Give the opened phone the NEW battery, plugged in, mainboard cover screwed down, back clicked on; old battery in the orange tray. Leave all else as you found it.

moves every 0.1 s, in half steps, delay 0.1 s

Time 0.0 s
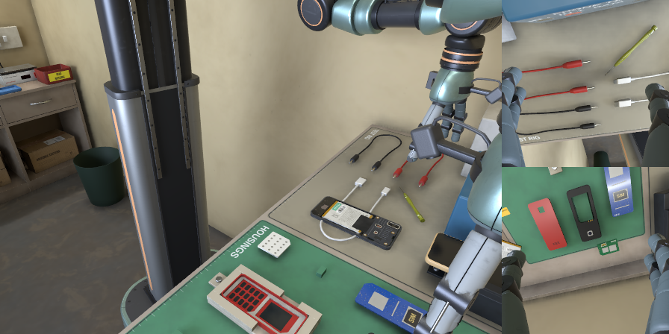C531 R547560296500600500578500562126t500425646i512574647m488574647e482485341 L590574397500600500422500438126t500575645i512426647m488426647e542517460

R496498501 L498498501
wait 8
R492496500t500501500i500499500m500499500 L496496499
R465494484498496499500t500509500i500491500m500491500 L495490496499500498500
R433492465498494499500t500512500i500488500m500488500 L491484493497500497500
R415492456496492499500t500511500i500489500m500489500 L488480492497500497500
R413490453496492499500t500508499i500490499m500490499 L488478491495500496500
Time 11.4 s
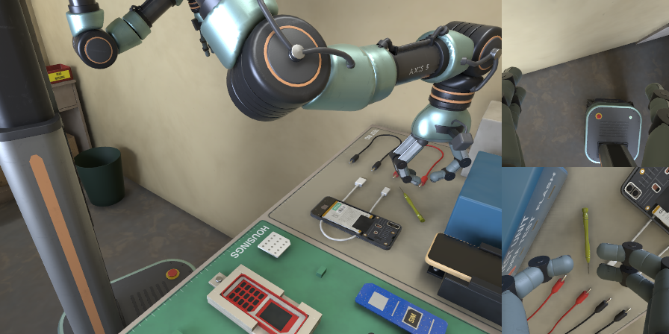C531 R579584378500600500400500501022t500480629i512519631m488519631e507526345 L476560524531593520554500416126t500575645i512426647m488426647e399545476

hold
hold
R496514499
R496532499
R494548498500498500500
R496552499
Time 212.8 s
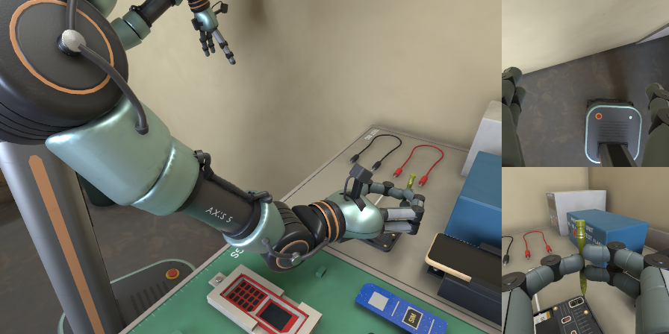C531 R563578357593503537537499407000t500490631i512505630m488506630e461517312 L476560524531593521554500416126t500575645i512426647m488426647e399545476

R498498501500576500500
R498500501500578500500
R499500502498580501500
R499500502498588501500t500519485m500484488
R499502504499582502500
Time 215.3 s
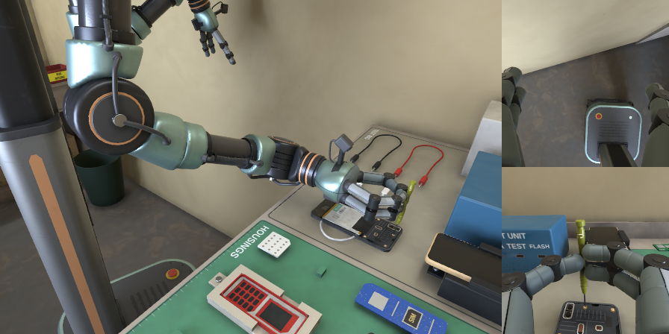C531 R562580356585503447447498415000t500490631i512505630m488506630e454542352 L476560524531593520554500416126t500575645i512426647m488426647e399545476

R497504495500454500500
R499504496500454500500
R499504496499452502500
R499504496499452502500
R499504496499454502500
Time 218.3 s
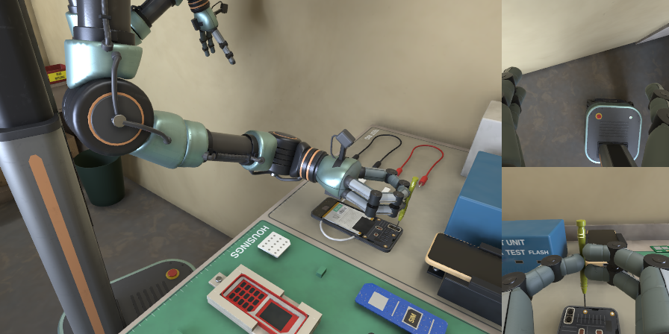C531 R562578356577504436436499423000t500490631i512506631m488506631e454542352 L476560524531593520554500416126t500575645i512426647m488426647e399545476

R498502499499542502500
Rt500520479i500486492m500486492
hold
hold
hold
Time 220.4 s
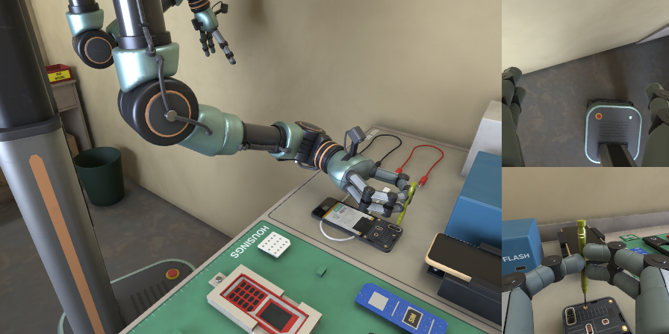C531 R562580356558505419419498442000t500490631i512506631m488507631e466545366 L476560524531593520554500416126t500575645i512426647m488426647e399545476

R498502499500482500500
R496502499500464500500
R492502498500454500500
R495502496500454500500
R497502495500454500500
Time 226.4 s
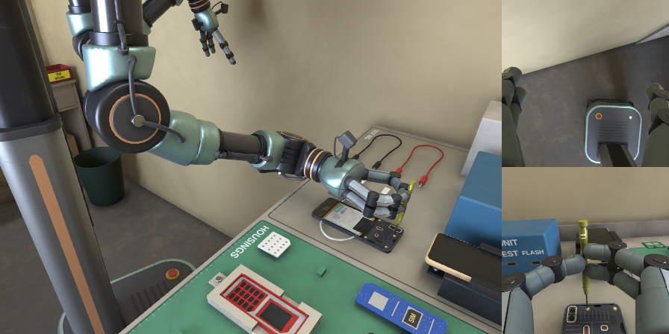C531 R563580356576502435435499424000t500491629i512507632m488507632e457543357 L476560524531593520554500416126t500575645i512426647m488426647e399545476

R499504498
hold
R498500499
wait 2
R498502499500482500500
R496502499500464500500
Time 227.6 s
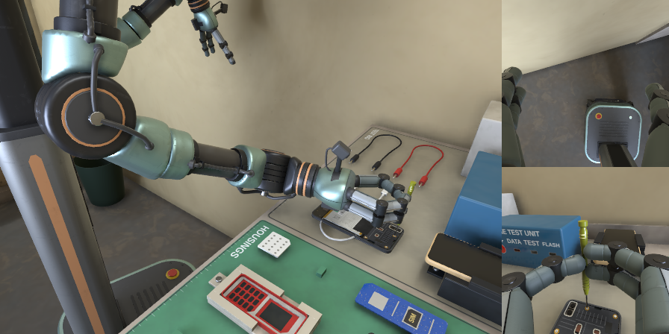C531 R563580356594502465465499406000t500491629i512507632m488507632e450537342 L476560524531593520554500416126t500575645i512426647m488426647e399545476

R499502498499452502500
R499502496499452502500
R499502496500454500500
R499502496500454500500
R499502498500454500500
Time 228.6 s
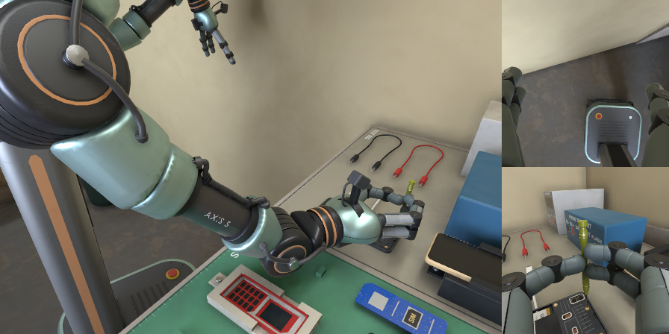C531 R563580357590501544544499410000t500491629i512507632m488507632e461520314 L476560524531593520554500416126t500575645i512426647m488426647e399545476

R501502498499456502500t500518485i500484488m500483487
R501498498499472502500
R500494500
R498490499
R498486499499504498500
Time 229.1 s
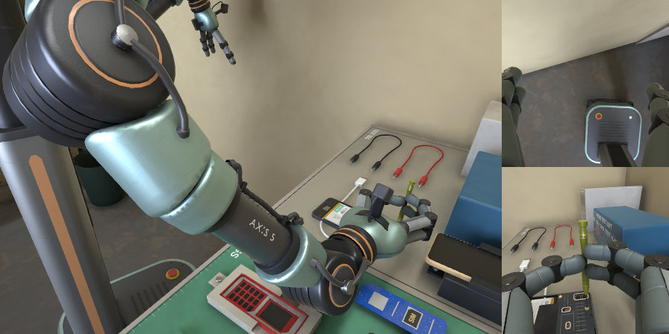C531 R563580357573502568568500427000t500491629i512507632m488507632e470518313 L476560524531593520554500416126t500575645i512426647m488426647e399545476

R498488501499526498500
R497492503501552498500
R493496504500566500500
R493496504500568500500
R495498503500570500500
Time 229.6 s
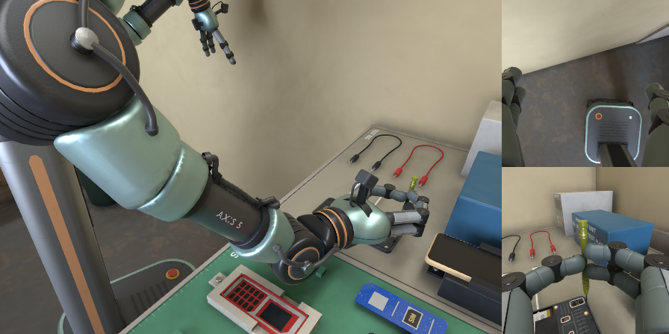C531 R563578357590502543543499410000t500491629i512507632m488507632e461518313 L476560524531593521554500416126t500575645i512426647m488426647e399545476

R499500502500572500500
R499498502500582500500
R499498502500592500500t500517486
R499500504499600502500
R501502504499600502500
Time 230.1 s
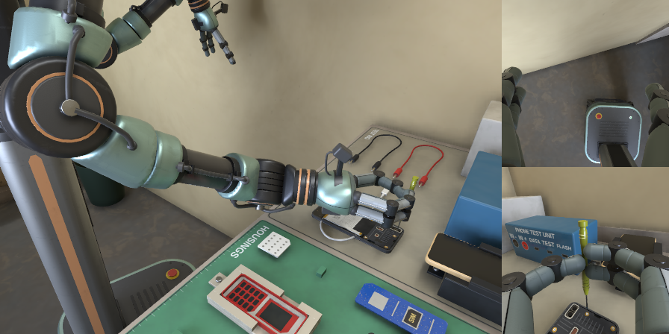C531 R563578356597501475475500403000t500491629i512507632m488507632e450534335 L476560524531593521554500416126t500575645i512426647m488426647e399545476

R501502504499588502500
R501502504499568502500
R498502499499542502500
R497498497500520500500
hold
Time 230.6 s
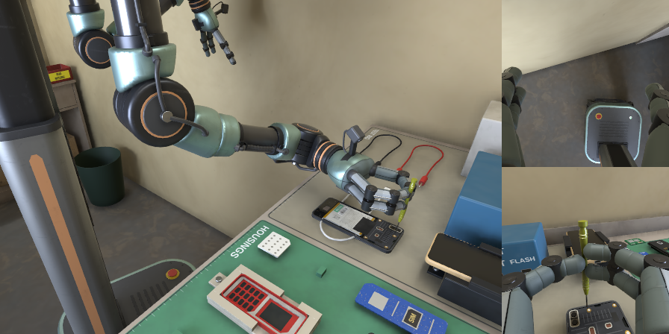C531 R563579356560502420420499440000t500491629i512507632m488507632e465545365 L476560524531593520554500416126t500575645i512426647m488426647e399545476

hold
hold
R501500498
R501504498
hold
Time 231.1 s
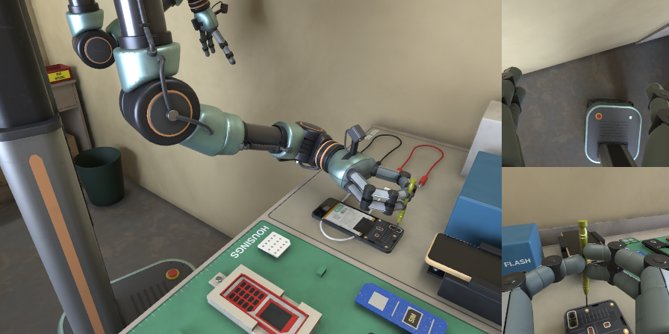C531 R562579355557503418418499442000t500491629i512507632m488507632e467545366 L476560524531593520554500416126t500575645i512426647m488426647e399545476

R498504499t500517487i500483487m500482486
R498504499
R498504499
hold
hold
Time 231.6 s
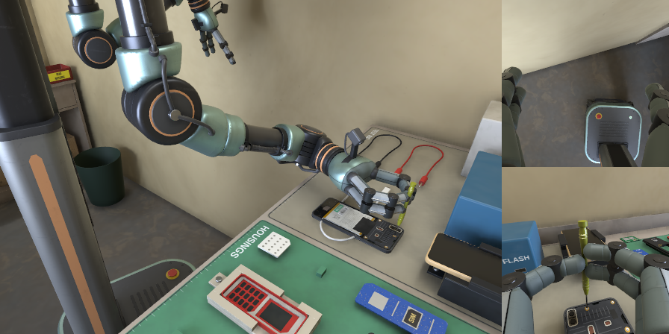C531 R563580355558502418418499442000t500491629i512507632m488507632e467545367 L476560524531593520554500416126t500575645i512426647m488426647e399545476

R498502499500482500500
R496502499500464500500
R494502498500454500500
R495502496500454500500
R497502497500452500500
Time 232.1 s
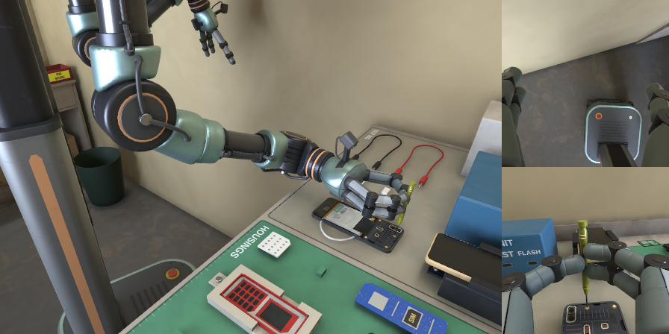C531 R563580356575502434434499425000t500491629i512506631m488507632e459544359 L476560524531593520554500416126t500575645i512426647m488426647e399545476

R497502497500452500500
R497502497500454500500
R497502495500452500500
R497502495500454500500
R499502498499454502500
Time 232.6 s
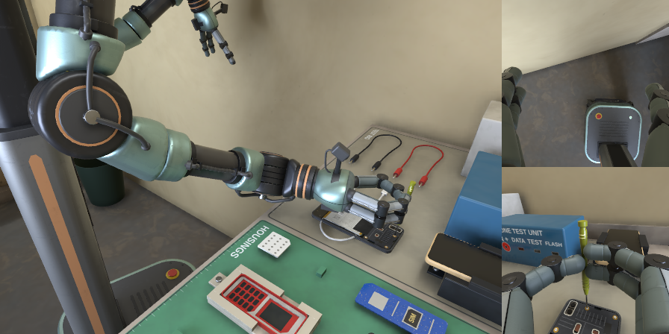C531 R563580356595502470470499405000t500491629i512507632m488507632e450537341 L476560524531593520554500416126t500575645i512426647m488426647e399545476

R499502498499452502500
R497502495500452500500
R497502495500454500500t500517488m500482485
R499502498500454500500
R499502498500454500500
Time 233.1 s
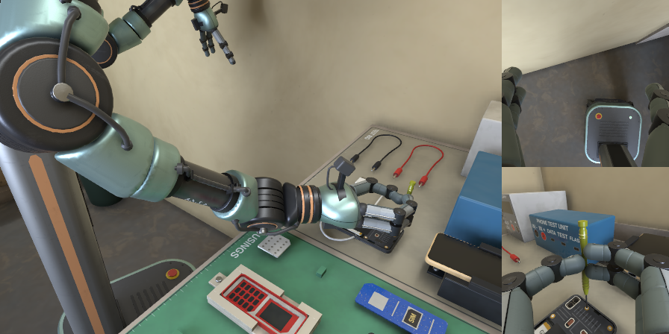C531 R563580357600502509509499400000t500491629i512507632m488507632e452527324 L476560524531593520554500416126t500575645i512426647m488426647e399545476

R499502498499452502500
R499502498498454501500
R499504498498454499500
R499504498500454500500
R499502496499454502500
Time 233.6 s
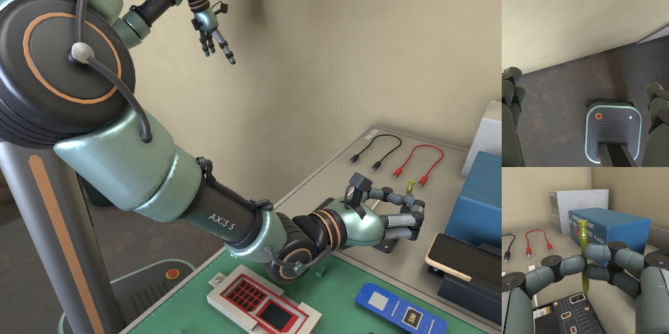C531 R563580357588501548548498412000t500491629i512507632m488507632e461520315 L476560524531593520554500416126t500575645i512426647m488426647e399545476

R499502496499454502500
R499502498500454500500
R501502498498454499500
R501502498498456501500
R500498500499470502500
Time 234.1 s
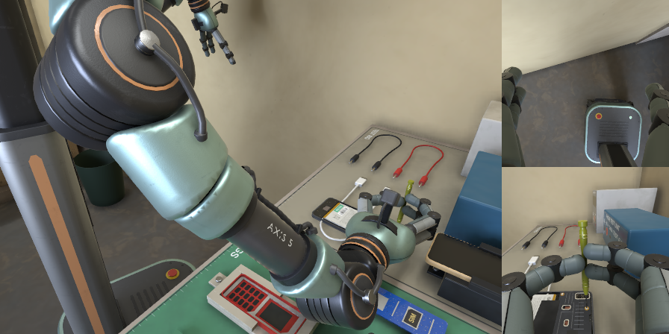C531 R563580357562501579579498438000t500491629i512507632m488507632e474519315 L476560524531593520554500416126t500575645i512426647m488426647e399545476

R500494500499488502500
R498490499t500517489i500483486m500482484
R498486499498504499500
R498488501501528498500
R495492503501554498500
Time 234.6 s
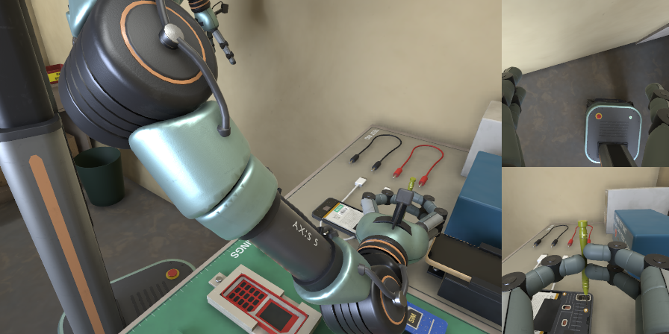C531 R563579357557502582582499443000t500491629i512507632m488507632e478519315 L476560524531593521554500416126t500575645i512426647m488426647e399545476

R491496502500568500500
R493496502500570500500
R495498503500572500500
R497498503500572500500
R497500503500574500500
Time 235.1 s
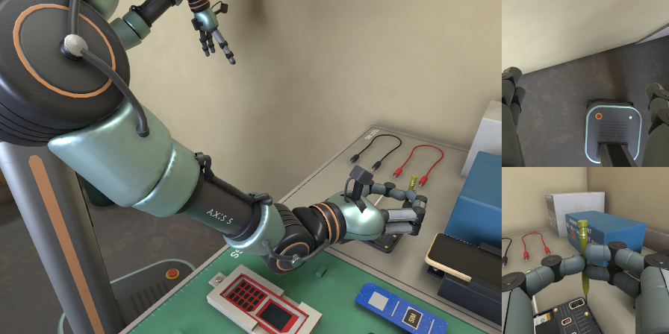C531 R563578357593501535535499407000t500491629i512507632m488507632e461518313 L476560524531593521554500416126t500575645i512426647m488426647e399545476

R498498501500574500500
R498498501500578500500
R499500502499584502500
R501502502499590502500
R499502504499578502500t500516490m500481484
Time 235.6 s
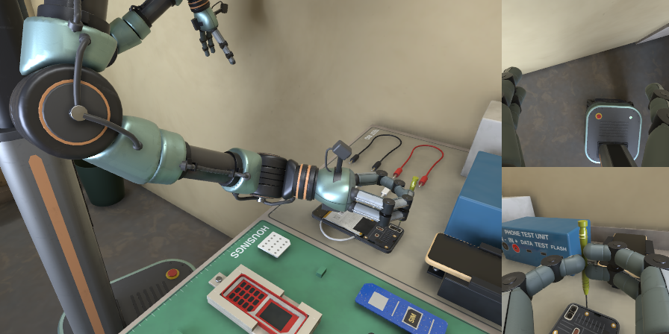C531 R563578356594502467467500406000t500491629i512507632m488507632e450535336 L476560524531593521554500416126t500575645i512426647m488426647e399545476

R499502504499560502500
R498502499498534501500
R499500498498514499500
hold
hold
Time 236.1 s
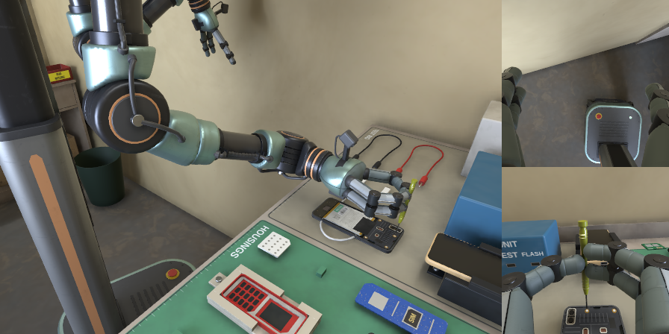C531 R563579356576502434435498424000t500491629i512507632m488507632e457543357 L476560524531593520554500416126t500575645i512426647m488426647e399545476

hold
R500500500
R498502499
R499504498
R499504498
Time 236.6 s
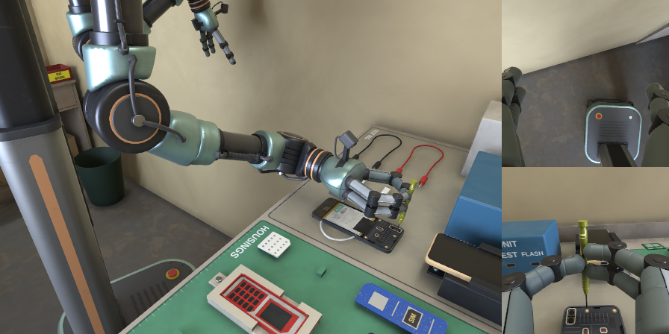C531 R563580356576502435435498424000t500491629i512507632m488507632e458543357 L476560524531593520554500416126t500575645i512426647m488426647e399545476

R498504499
R498504499
hold
hold
Rt500516491m500481483
hold
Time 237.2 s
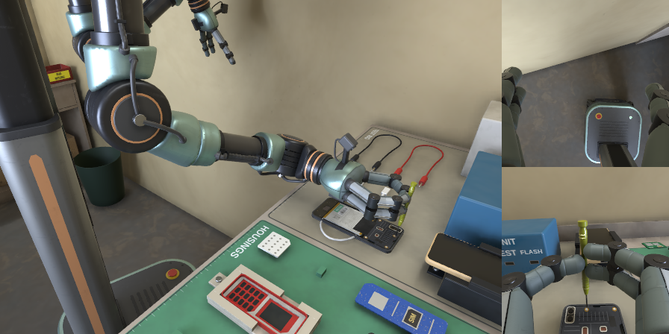C531 R563580355576501435435499424000t500491629i512506632m488507632e458543357 L476560524531593520554500416126t500575645i512426647m488426647e399545476

hold
R498498499
R498494499
R498494501
R496496501
R496502501
R496504499
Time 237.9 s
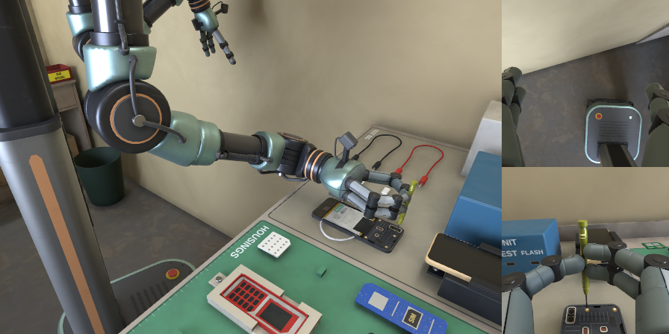C531 R563580356576502435435498424000t500491629i512507632m488507632e458543357 L476560524531593520554500416126t500575645i512426647m488426647e399545476

hold
R498502499
hold
hold
R498502499501482502500t500515492i500482485m500481482
R496502499501464502500
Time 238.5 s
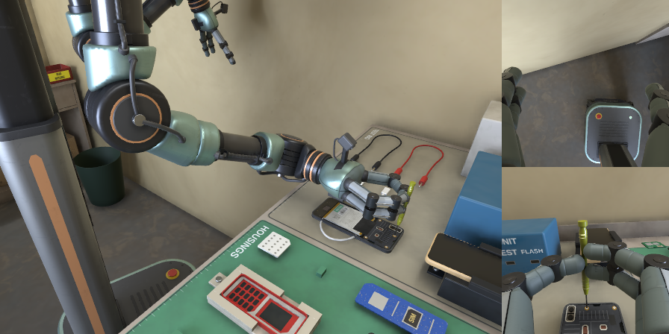C531 R563580356576501435435499424000t500491629i512506632m488507632e458543358 L476560524531593520554500416126t500575645i512426647m488426647e399545476

R495502496500454500500
R497502495501454498500
R497502495500454500500
R497502497500454500500
R499502498500454500500
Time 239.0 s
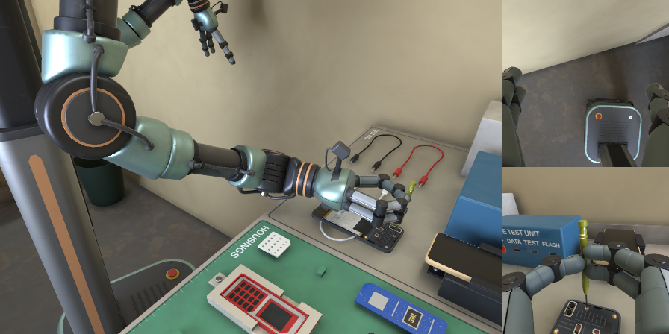C531 R563580356594502466466499406000t500491629i512506632m488507632e450537341 L476560524531593520554500416126t500575645i512426647m488426647e399545476

R499502498499452502500
R499502498499452502500
R499502496500452500500
R497502495500454500500
R499502498499454502500
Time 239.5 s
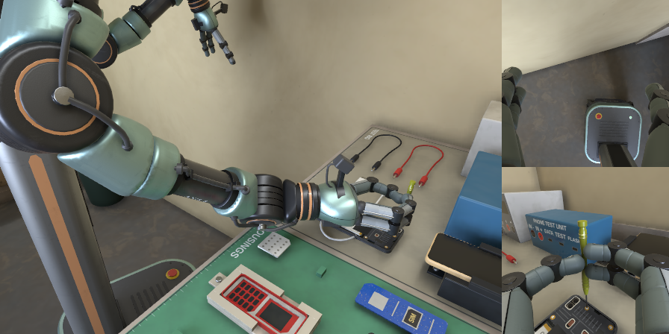C531 R563580357600502506506498400000t500491629i512506632m488507632e452527324 L476560524531593520554500416126t500575645i512426647m488426647e399545476

R499502498499454502500
R499502498500454500500
R499502498500452500500
R499502498499454502500
R499502498499454502500
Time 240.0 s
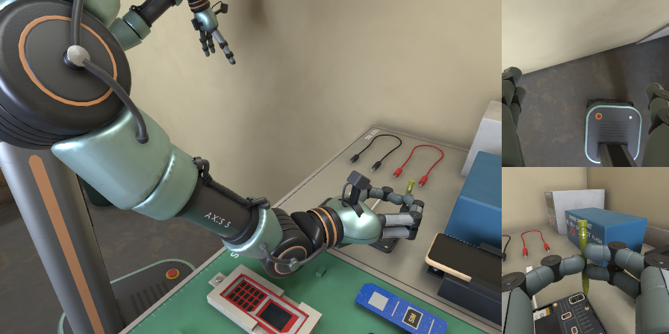C531 R563580357589501545545498411000t500491629i512506632m488507632e462520314 L476560524531593520554500416126t500575645i512426647m488426647e399545476

R501502498499456502500
R501498498499470502500
R501494498
R498490499
R498486501501504498500
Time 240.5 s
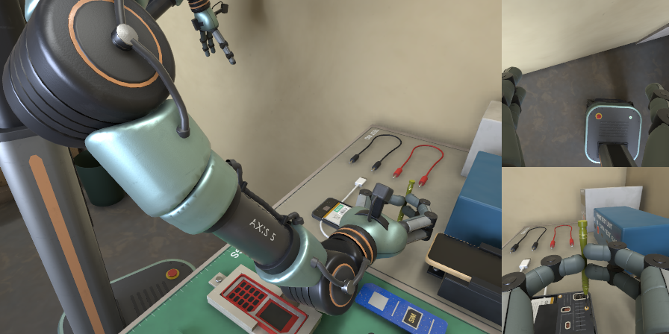C531 R563580357573503568568499427000t500491629i512506632m488507632e470517313 L476560524531593520554500416126t500575645i512426647m488426647e399545476

R498488501501528498500
R497492503501552498500t500515493i500482484m500480481
R493496502500566500500
R493496504500570500500
R495498503500572500500
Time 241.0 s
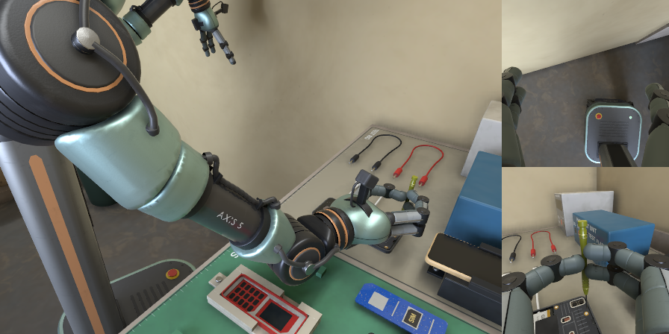C531 R564578357590501544544499410000t500491630i512506632m488507632e462518313 L476560524531593521554500416126t500575645i512426647m488426647e399545476

R497498503498570499500
R499498502498580499500
R501500502499592502500
R501500504499602502500
R499502504499598502500
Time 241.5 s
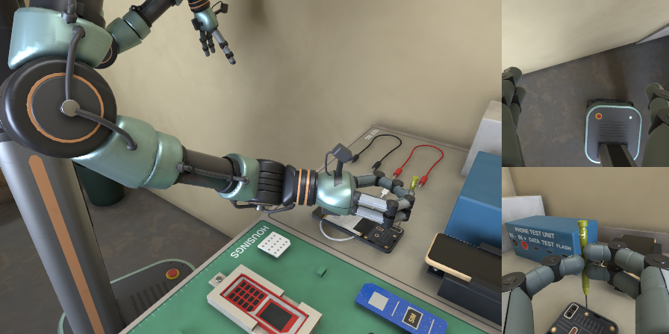C531 R563578356597501474474499403000t500490630i512506632m488507632e450535336 L476560524531593521554500416126t500575645i512426647m488426647e399545476

R499502504499590502500
R499502502499566502500
R500500500500542500500
R497498497500520500500
R497498497
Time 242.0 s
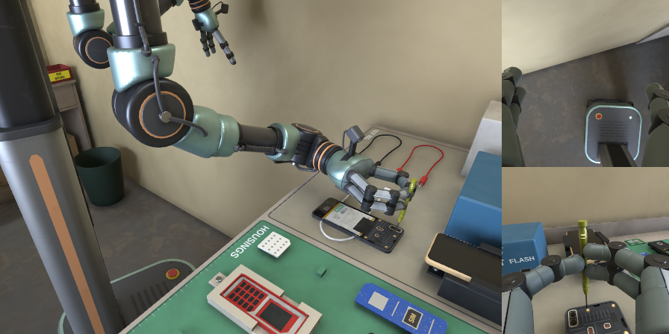C531 R563579356560502420420498440000t500490630i512506632m488507632e465545365 L476560524531593520554500416126t500575645i512426647m488426647e399545476

hold
hold
hold
R500500500
R498502499
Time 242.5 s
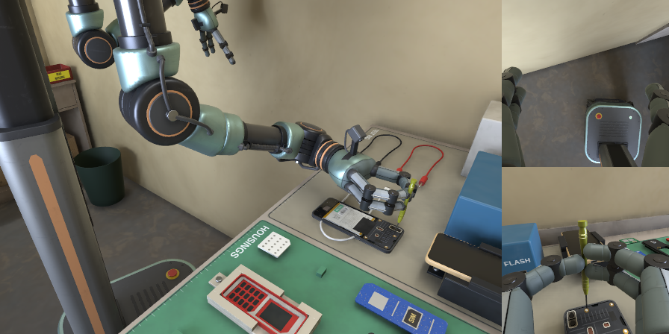C531 R562579355558503418418498442000t500490630i512506632m488507632e466545366 L476560524531593520554500416126t500575645i512426647m488426647e399545476

R498504499
R498504499
R498504499
R498504499
Rt500514494m500480480
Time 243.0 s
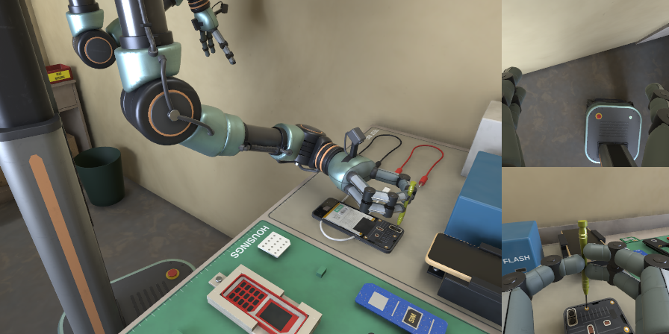C531 R562580355558502418418498442000t500490630i512506632m488507632e467545367 L476560524531593520554500416126t500575645i512426647m488426647e399545476

hold
hold
R499498498
R499496498
hold
hold
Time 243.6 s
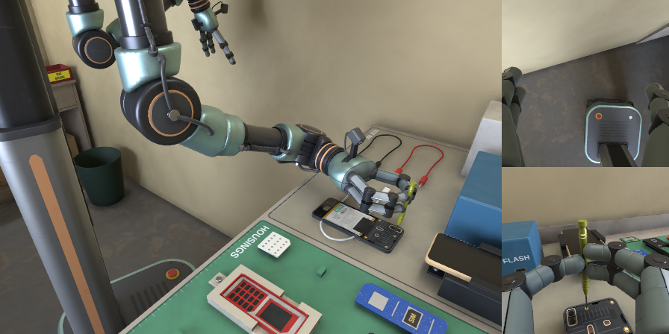C531 R562580355558503418418498442000t500490630i512506632m488507632e467545366 L476560524531593520554500416126t500575645i512426647m488426647e399545476

R498500499
R498504499
hold
hold
R496502499500482500500
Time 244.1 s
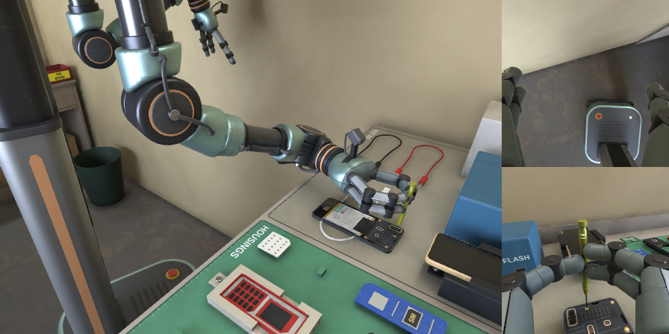C531 R562580355558502418418498442000t500490630i512506632m488507632e467545367 L476560524531593520554500416126t500575645i512426647m488426647e399545476

R496502499500464500500
R495502496500456500500
R495502496500454500500
R497502497500454500500
R497502497500454500500
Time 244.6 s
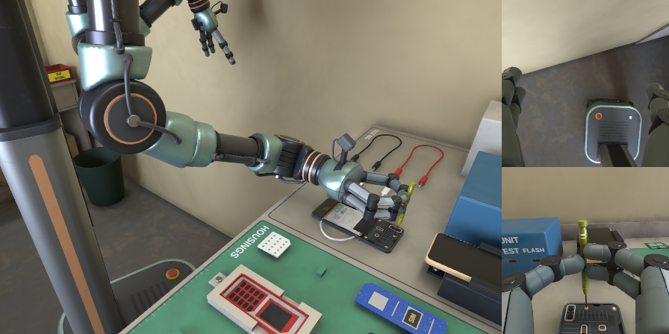C531 R563580356580502440440499420000t500490630i512506632m488507632e457543356 L476560524531593520554500416126t500575645i512426647m488426647e399545476

R497502497500452500500
R497502497500452500500
R497502495500454500500
R497502495500452500500
R499502496499452502500
